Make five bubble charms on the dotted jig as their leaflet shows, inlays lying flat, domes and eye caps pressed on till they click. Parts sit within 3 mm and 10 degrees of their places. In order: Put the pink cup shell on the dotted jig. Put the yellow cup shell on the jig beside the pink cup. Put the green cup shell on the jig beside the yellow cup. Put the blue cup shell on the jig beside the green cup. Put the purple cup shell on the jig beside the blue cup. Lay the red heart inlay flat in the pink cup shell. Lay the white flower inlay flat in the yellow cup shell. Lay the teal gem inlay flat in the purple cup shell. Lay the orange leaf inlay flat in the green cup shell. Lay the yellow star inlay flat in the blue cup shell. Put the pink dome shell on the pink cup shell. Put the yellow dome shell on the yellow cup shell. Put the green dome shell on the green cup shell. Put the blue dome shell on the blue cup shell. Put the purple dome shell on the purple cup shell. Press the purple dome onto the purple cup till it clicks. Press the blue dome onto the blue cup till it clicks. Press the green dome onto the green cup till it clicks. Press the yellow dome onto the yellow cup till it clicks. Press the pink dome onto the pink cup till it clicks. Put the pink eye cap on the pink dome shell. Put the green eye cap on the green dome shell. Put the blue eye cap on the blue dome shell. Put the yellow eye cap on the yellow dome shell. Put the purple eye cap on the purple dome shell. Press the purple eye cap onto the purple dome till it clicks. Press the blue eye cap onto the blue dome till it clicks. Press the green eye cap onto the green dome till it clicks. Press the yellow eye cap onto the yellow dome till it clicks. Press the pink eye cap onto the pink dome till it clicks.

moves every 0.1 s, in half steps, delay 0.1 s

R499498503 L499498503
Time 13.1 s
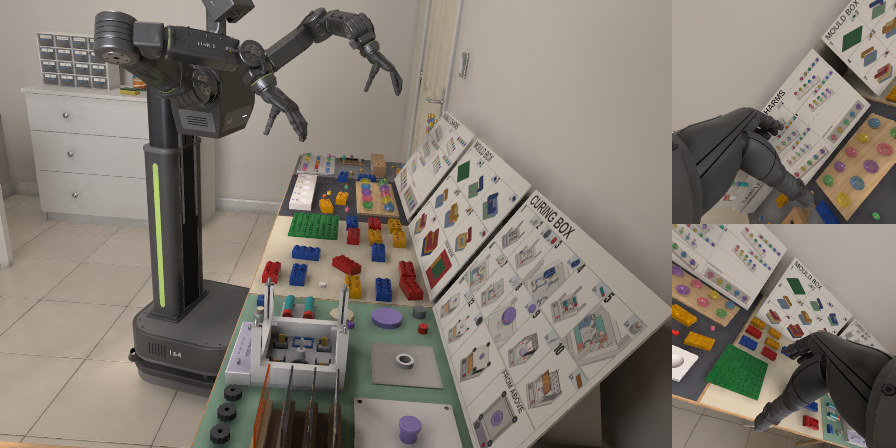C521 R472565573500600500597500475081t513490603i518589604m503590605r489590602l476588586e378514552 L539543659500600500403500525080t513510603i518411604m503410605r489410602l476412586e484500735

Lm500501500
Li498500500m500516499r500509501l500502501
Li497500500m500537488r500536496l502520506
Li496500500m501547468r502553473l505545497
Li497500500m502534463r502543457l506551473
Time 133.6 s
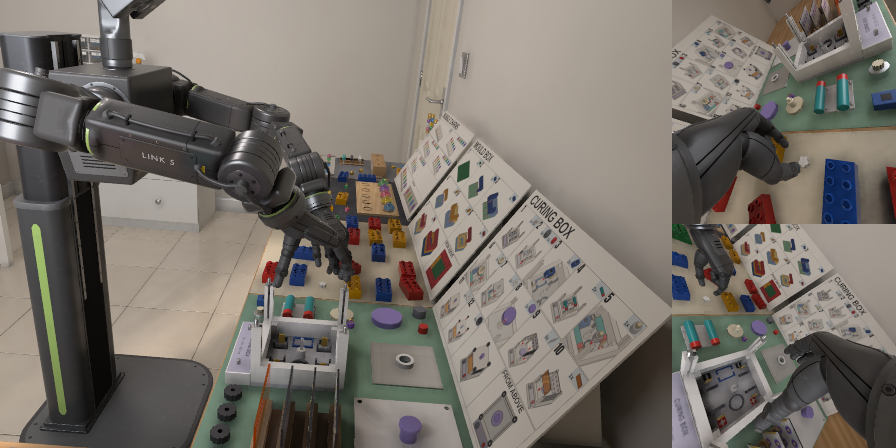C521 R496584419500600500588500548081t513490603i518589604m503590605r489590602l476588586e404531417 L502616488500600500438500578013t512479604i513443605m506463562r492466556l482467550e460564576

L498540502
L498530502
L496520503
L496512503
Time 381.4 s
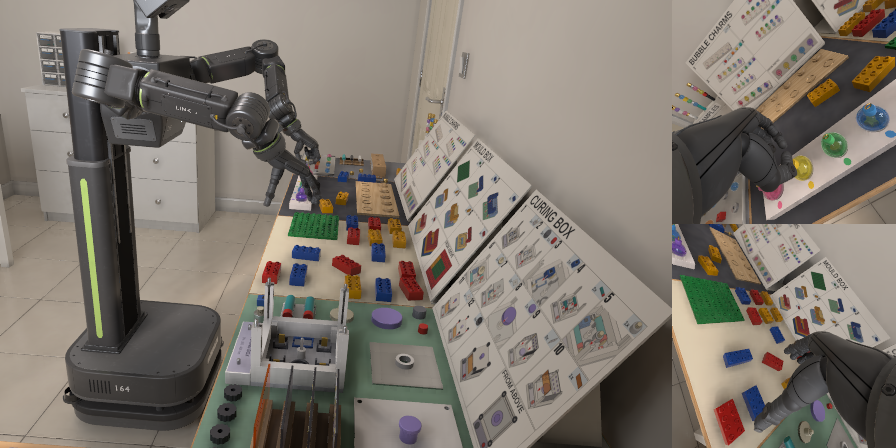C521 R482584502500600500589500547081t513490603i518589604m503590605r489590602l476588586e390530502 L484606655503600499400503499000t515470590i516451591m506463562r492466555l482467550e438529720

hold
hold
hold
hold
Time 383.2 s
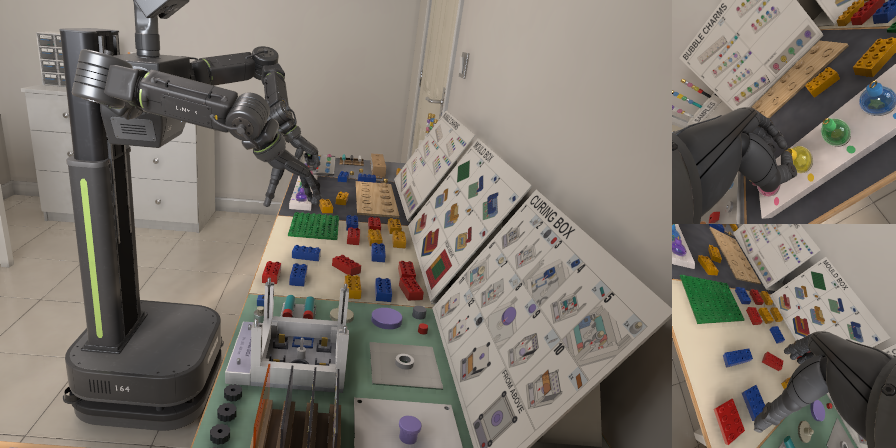C521 R482584502500600500589500547081t513490603i518589604m503590605r489590602l476588586e390531502 L484613658503600500400503501000t515470590i516451591m506463562r492466555l482467550e438536723

L498514502500498500500
L498512502500496500500
L501514504t500501502
L501514504500496500500t500501501
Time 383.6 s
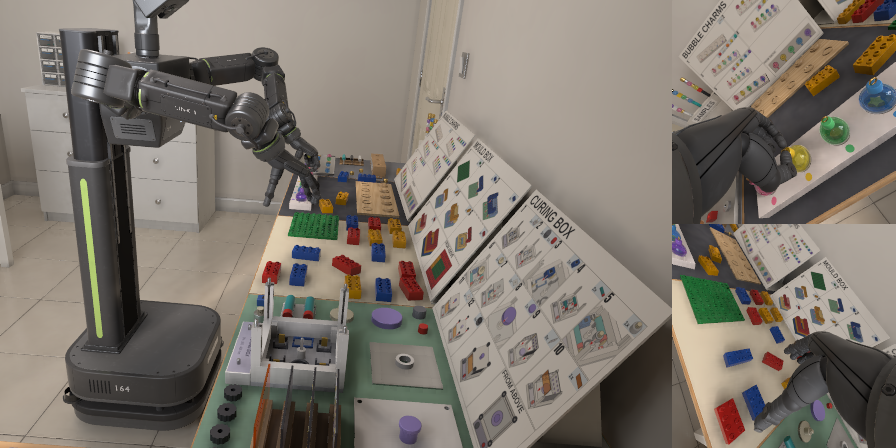C521 R482584502500600500589500547081t513490603i518589604m503590605r489590602l476588586e390531502 L484614658503600500400503500000t515470589i516451591m506463562r492466555l482467550e438536723

L501508504500496500500t500498500i500503499m500500499r500500499l500500499
L498488502m500500497r500500497l500500498
L499466504e494476501
L499452518m500500497l501500498
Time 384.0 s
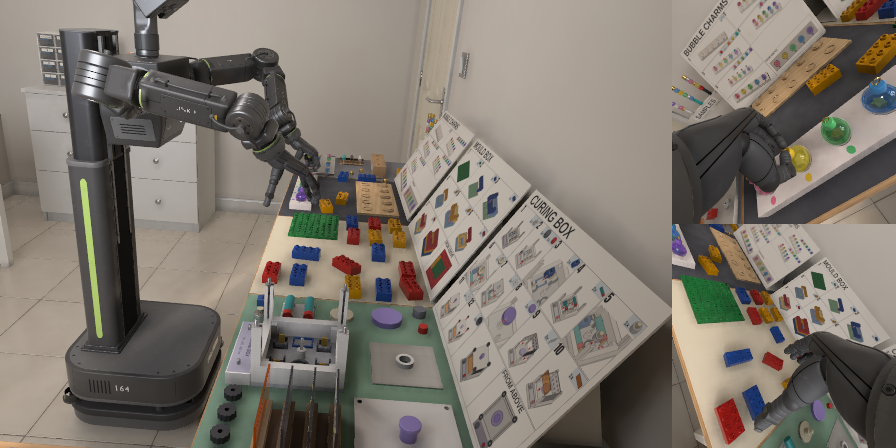C521 R482584502500600500589500547081t513490603i518589604m503590605r489590602l476588586e390530502 L484614658503600500400503498000t514469589i515452591m506463560r492466554l482467549e438537723

L497450535t500502502i499498502m500500502r500500502l500500502
L497462559m500501503r500500502l500500502
L497478573500502500500i500498501e447512565
L500490575m499500502r500500501
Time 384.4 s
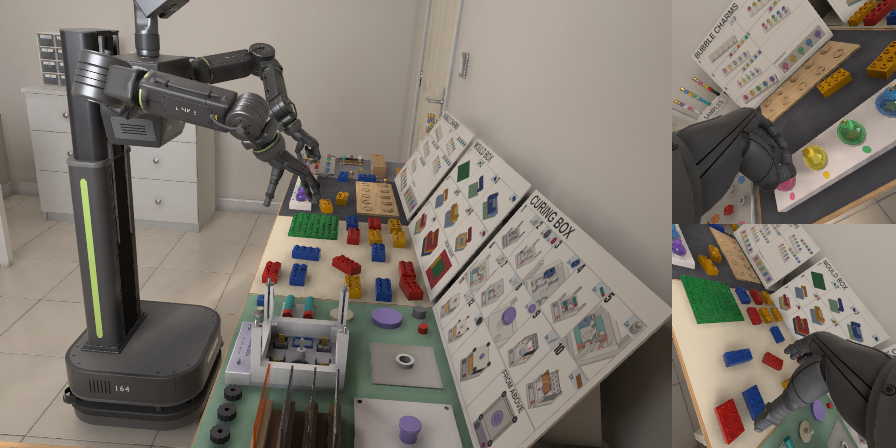C521 R482584502500600500589500547081t513490603i518589604m503590605r489590602l476588586e390530502 L484606664503600500400503498000t514470591i515451592m506464562r492466555l482467550e433533729

L500498563
L499500545500502500500
L498502529
L499502516
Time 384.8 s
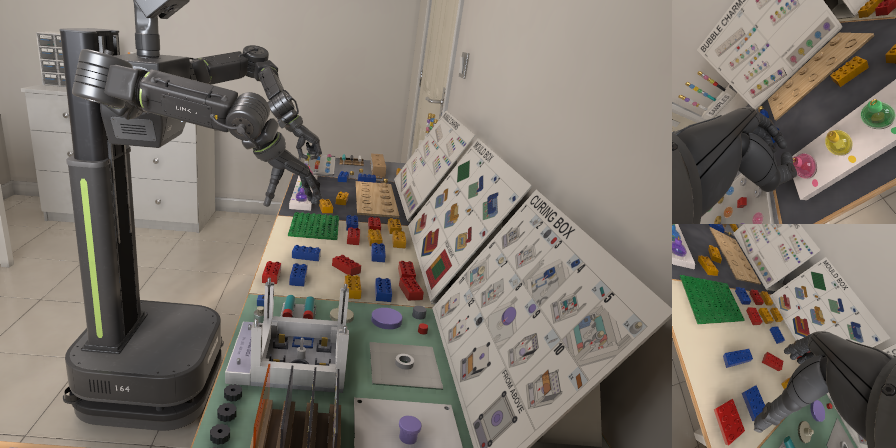C521 R482584502500600500589500547081t513490603i518589604m503590605r489590602l476588586e390531502 L485606672503600500400503499000t514470591i516451592m505464563r492466555l482467550e427535735

hold
hold
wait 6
L498508500500502500500
L498516498
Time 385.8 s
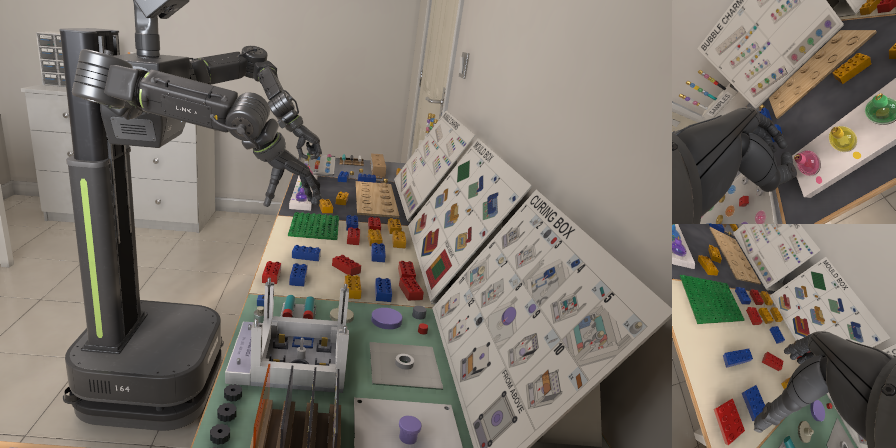C521 R482584502500600500589500547081t513490603i518589604m503590605r489590602l476588586e390531502 L485607673503600500400503499000t514470591i516451592m505464563r492466555l482467550e426536736

L496524499
L496528501500502500500
L496526501
L498522502
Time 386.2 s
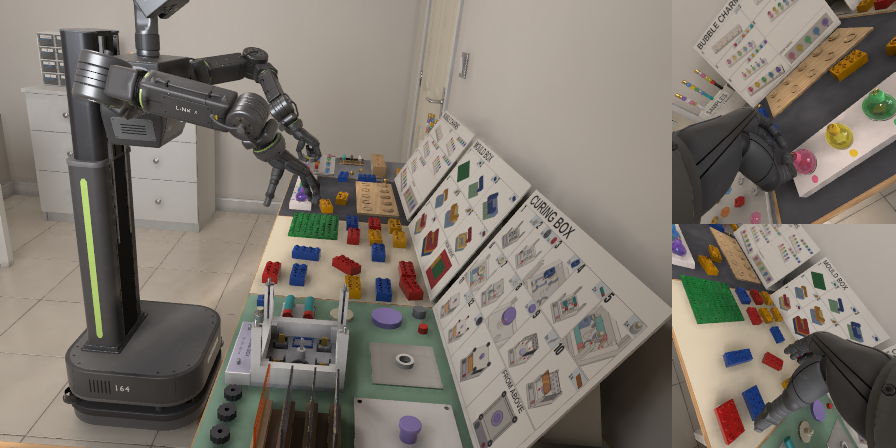C521 R482584502500600500589500547081t513490603i518589604m503590605r489590602l476588586e390531502 L484610673503600500400503500000t514470591i516451592m505464563r492466555l482467550e427537736

L498518502
L500514502
L500512502
L500512502500498500500
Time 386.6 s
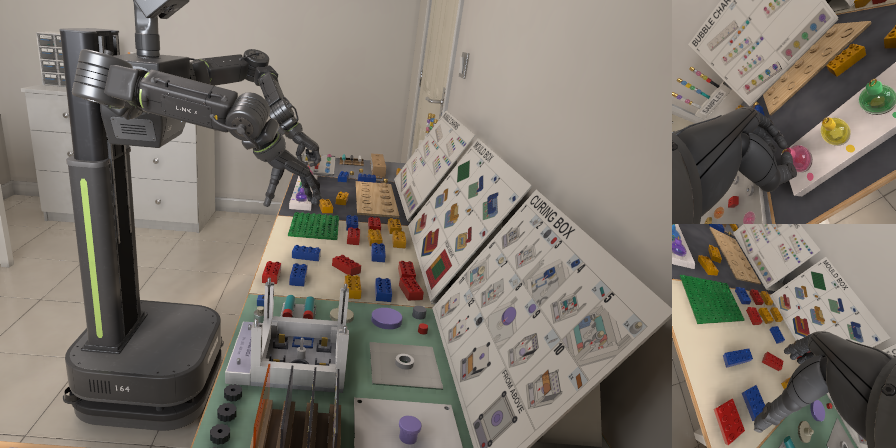C521 R482584502500600500589500547081t513490603i518589604m503590605r489590602l476588586e390531502 L484613673503600500400503501000t514470591i516451592m505464563r492466555l482467550e427539736

L498514502500496500500
L498516502
L498516502500494502500i499500501
L498510502i499500500
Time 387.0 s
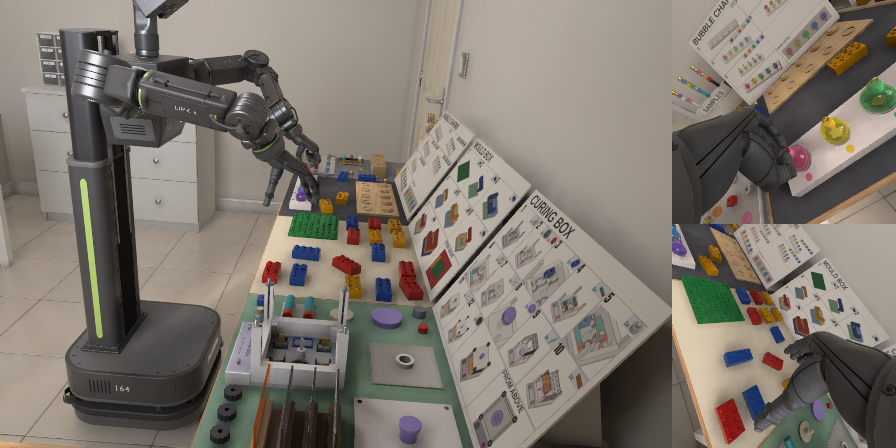C521 R482584502500600500589500547081t513490603i518589604m503590605r489590602l476588586e390531502 L484614673503600500400503499000t514470589i516451591m505464563r492466555l482467550e428540735

L498490502t501498500i500502500m500500498r500500499l500500499
L498468502m501500497r500500497l501500498e494480503
L498450502e490472504
L496440501t500501501i500499501m500500501r500500501l500500501e488468504
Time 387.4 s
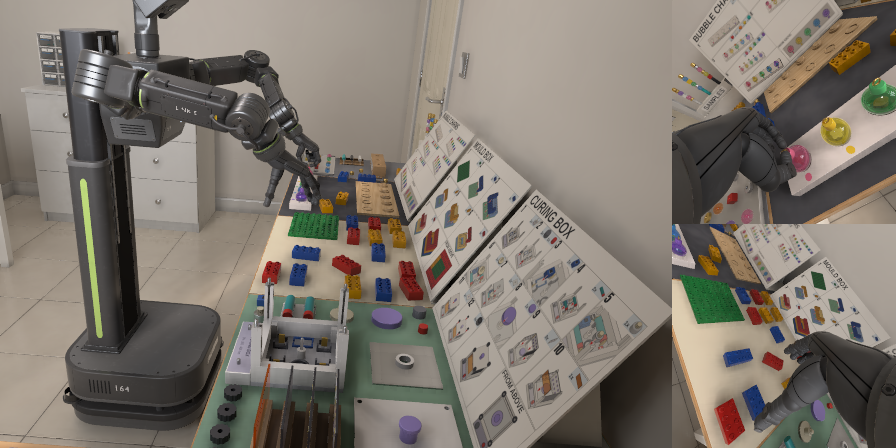C521 R482585502500600500589500546081t513490603i518589604m503590605r489590602l476588586e390531502 L485613673502600500400502497000t515469589i515452591m505464561r492466554l482467549e428539735

L496454501
hold
Lm500500501
hold
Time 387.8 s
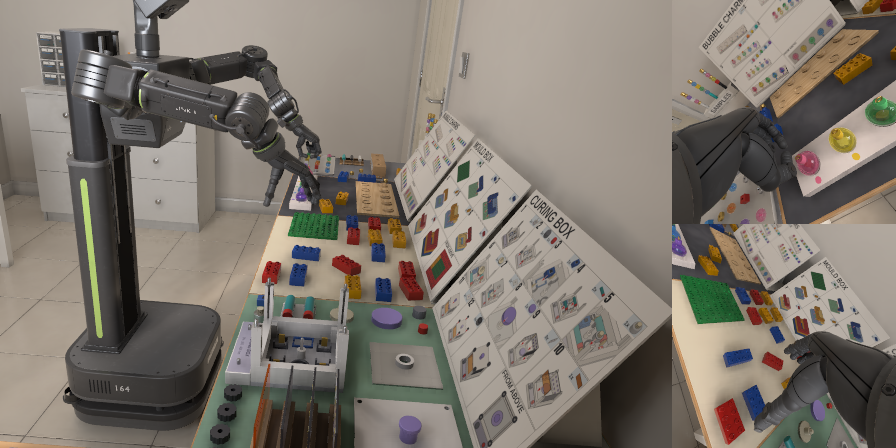C521 R482584502500600500589500546081t513490603i518589604m503590605r489590602l476588586e390531502 L484606673502600500400502497000t515470590i516451592m505464562r492466555l482467550e426535736

L498498502
hold
L496496503t500503500i499497500
L495488509t500509502i499492500
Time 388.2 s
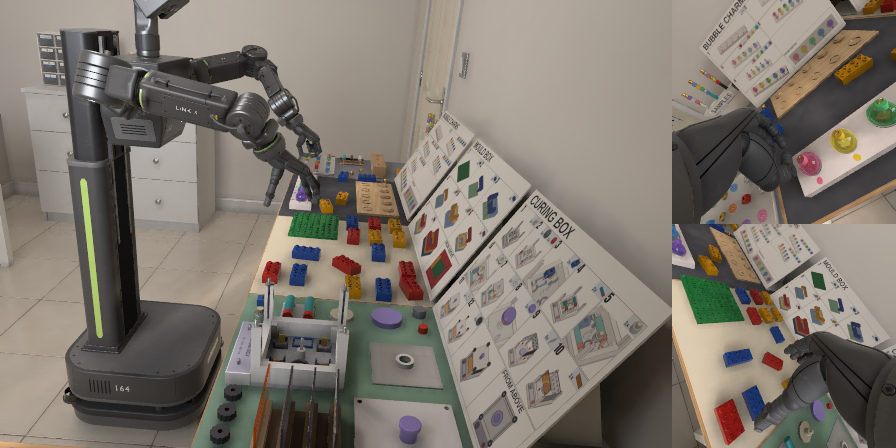C521 R482584502500600500589500547081t513490603i518589604m503590605r489590602l476588586e390531502 L484605673502600500400502497000t515470590i515451592m505464562r492466555l482467550e426535736

L493474519498502500500t499513501i498487500
L485452535498504500500t499512500i499489500
L479430550498506502500t499507499
L475412561500506502500
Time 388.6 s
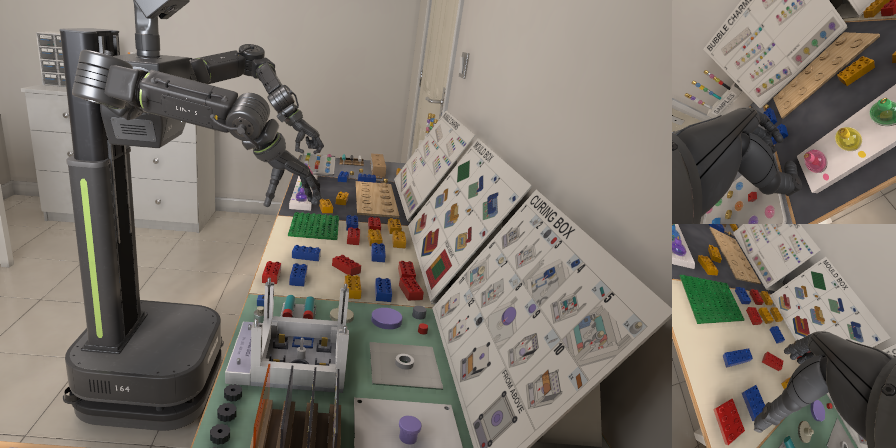C521 R482584502500600500589500547081t513490603i518589604m503590605r489590602l476588586e390531502 L483601676502600500400502498019t514483591i514438592m505464562r492466555l482467550e424534738

L474404565501508504500e420482547
L477414558
L479430548501506504500
L487456530500504502500
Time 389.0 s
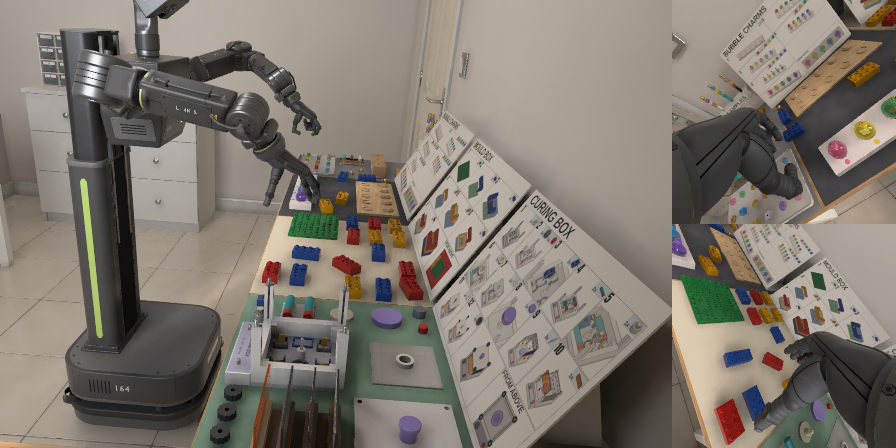C521 R482584502500600500589500547081t513490603i518589604m503590605r489590602l476588586e390531502 L480588685501600500400501502021t513484591i514437592m505464562r492466555l482467550e412532746

hold
L497490507
hold
hold
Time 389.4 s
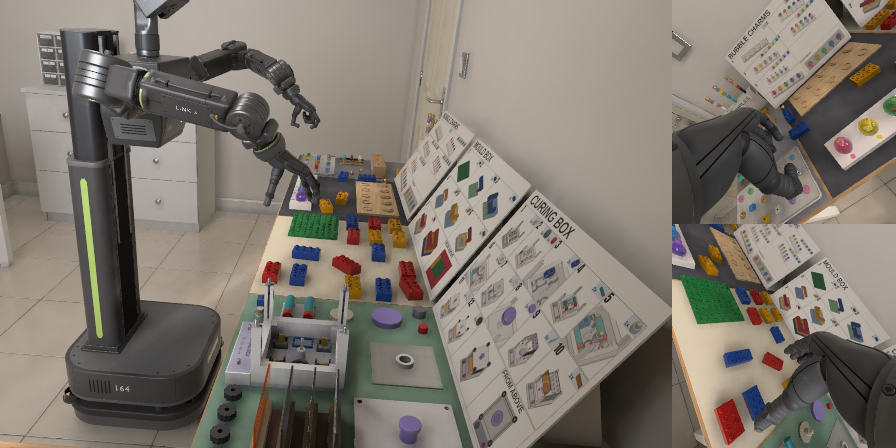C521 R482584502500600500589500547081t513490603i518589604m503590605r489590602l476588586e390531502 L479584688500600500400500503021t513484591i514437592m505464562r492466555l482467550e407532748

hold
hold
hold
hold
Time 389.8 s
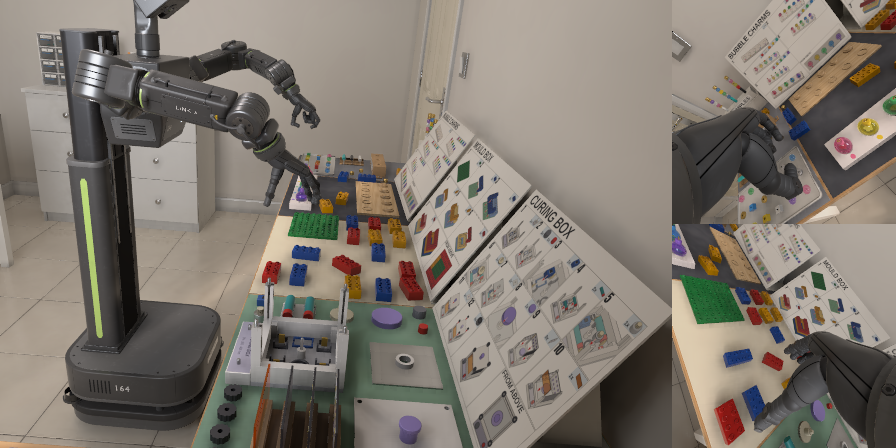C521 R482584502500600500589500547081t513490603i518589604m503590605r489590602l476588586e390531502 L479583688500600500400500503021t513484591i514437592m505464562r492466555l482467550e407532748

hold
hold
hold
hold
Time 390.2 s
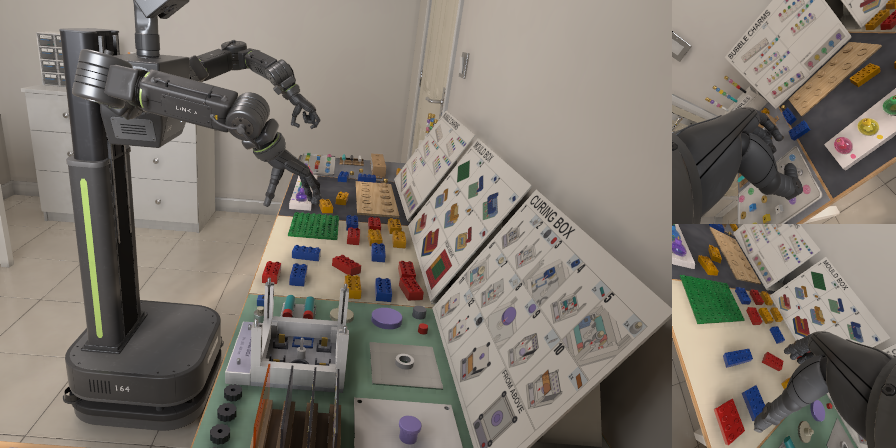C521 R482584502500600500589500547081t513490603i518589604m503590605r489590602l476588586e390531502 L479583688500600500400500503021t513484591i514437592m505464562r492466555l482467550e407532748

done
